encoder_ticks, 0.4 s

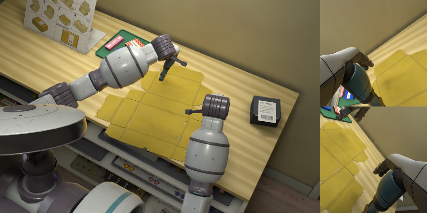R joints 42 14 -11 105 15 -90 -7, 751 -198 975, 8 -15 -99, 95 32 2, 114, tips 21 -10 153, 30 123 156, 6 126 155. L joints 70 16 -46 73 15 -85 40, 904 111 976, -2 17 -99, -99 -16 -1, 116, tips 21 10 153, 30 -126 155, 6 -126 154. Torso joints 532. Base. Camera -182 -436 2206, 55 29 -78, 50 -87 3
2528,2203,1927,3248,2216,1025,1969,114,21,-10,153,30,123,156,6,126,155,2848,2228,1524,2877,2213,1084,2502,116,21,10,153,30,-126,155,6,-126,154,532,0,0,2048

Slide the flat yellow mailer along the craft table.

2497,2203,1922,3226,2207,1078,1967,115,21,-10,153,30,126,155,6,127,155,2824,2222,1518,2855,2196,1121,2511,116,22,10,153,30,-126,155,6,-126,154,531,0,0,2048
